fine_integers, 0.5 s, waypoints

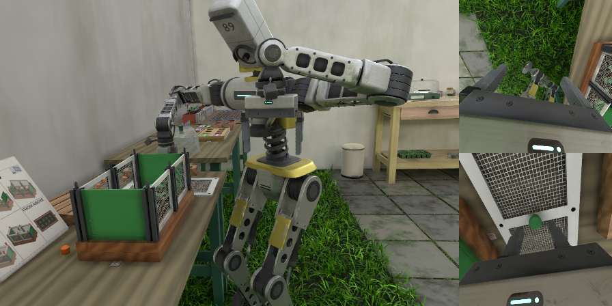R 270 -331 70, 0 0 -100, -70 -71 0, 51. L 350 361 292, 0 0 -100, 50 -87 0, 110. Base. Camera 873 866 457, -60 -76 -23, -78 63 -5
26971,-33083,6995,-29053,11928,53,5121,35012,36113,29181,-30346,-8123,15,11000,0,0,0

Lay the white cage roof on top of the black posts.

26959,-33133,3009,-29080,11940,-135,5121,35019,36110,29181,-30346,-8122,16,11000,-21,-5,2
